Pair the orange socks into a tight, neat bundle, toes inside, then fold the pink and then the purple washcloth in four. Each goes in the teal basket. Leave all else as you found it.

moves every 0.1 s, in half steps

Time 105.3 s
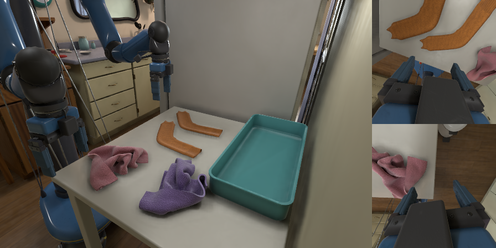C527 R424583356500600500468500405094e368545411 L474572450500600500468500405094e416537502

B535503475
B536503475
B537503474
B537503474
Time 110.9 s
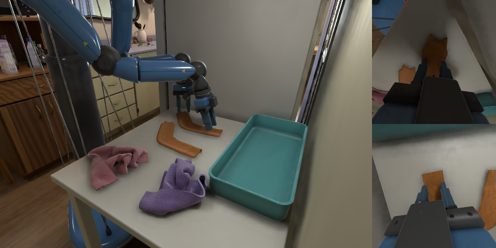C527 R523602440527595486455500411034e430533429 L494603479502598479599500513034e416547515

R496528499 L496530499
R497526499 L496526499500502500500
R500518500 L498516501
R500510500 L498510501
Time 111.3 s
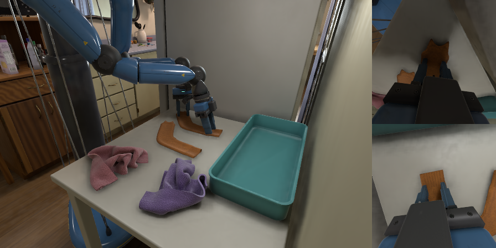C527 R523606440528595486455500411034e431533430 L493606479503598479599500512034e416547515

hold
R498510501500500500490 L500510500500500500490
hold
hold
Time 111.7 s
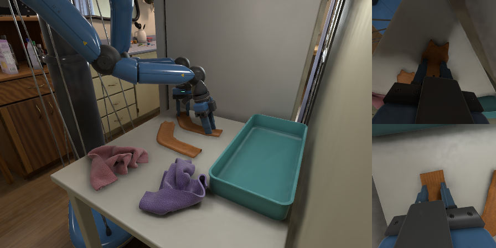C527 R523606440528595486455500411028e431533430 L493606479503598479599500511034e416547515

hold
hold
hold
R499512498501500502490 L500510500500500500490
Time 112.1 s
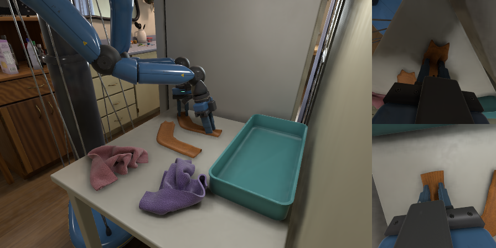C527 R523606440529595486455500411017e431533430 L493606479503598479599500511017e416547515

hold
R497512499501500502497 L503510501500498500497
hold
hold
hold
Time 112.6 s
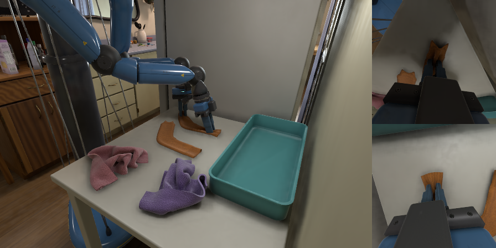C527 R523606440528595487455501411012e431533430 L493606479503598479599500512012e416547515

R500512500499500503497 L500512500500500500497
hold
L500510500501500502500
hold
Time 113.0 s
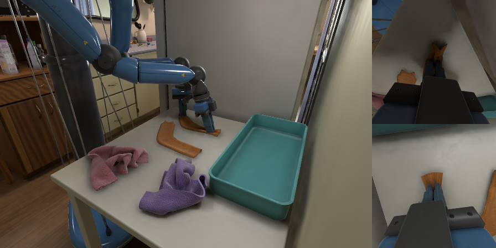C527 R523606440528595486455500411008e431533430 L493606479503598479599499512008e416547516

R499510498500500500495 L500512500501500502495
hold
hold
R497512499501500502500
R497506499 L500506500
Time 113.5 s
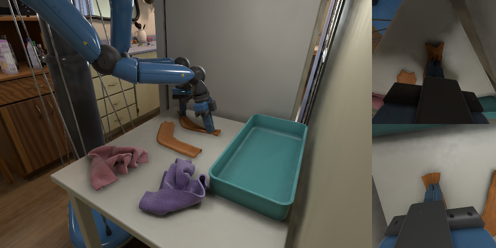C527 R523606440528595486455500411003e431533430 L493606479503598480599500512003e416547516

R496496495 L499496498
R495474491 L496474495
R492446488 L493446492
R484432482 L486432483
